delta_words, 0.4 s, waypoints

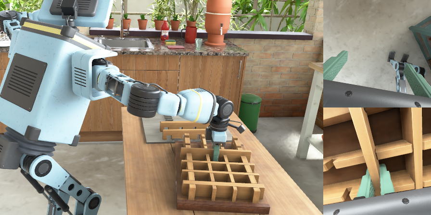R 236 642 1124, 0 100 0, -2 0 -100, 12. L -539 465 1981, 0 100 0, 77 0 -63, 110. Base. Camera 706, 2 37 93, 100 -5 0

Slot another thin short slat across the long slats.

R right 1 down 7 tipaway 0 close 12 L right 0 B500500500
